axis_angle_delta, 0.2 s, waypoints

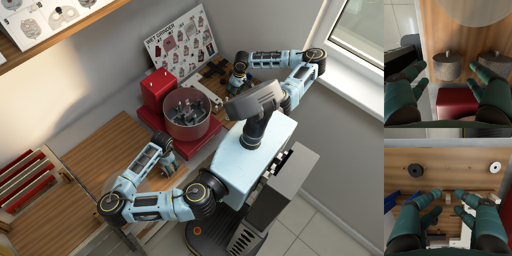R 336 -416 93, 0 0 -100, 9 100 0, 22, tips 19 -19 132, 19 19 131, -19 19 131, -19 -19 131. L 340 118 88, 0 0 -100, 100 -9 0, 76, tips 19 47 131, 19 -46 131, -19 -46 131, -19 46 131. Base. Camera -90 482 1311, 32 -41 -85, -78 -63 1

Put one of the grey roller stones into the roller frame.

right position: 0.0 0.0 0.0; gripper: 2.3; thumb: 0.0 0.0 0.0; index: 0.0 0.0 0.0; middle: 0.0 0.0 0.0; ring: 0.0 0.0 0.0
left position: -0.1 0.2 -3.2; gripper: 7.5; thumb: 0.0 -0.1 0.0; index: 0.0 0.1 0.0; middle: 0.0 0.0 0.0; ring: 0.0 -0.1 0.1
base: 0.0 0.0 0.0
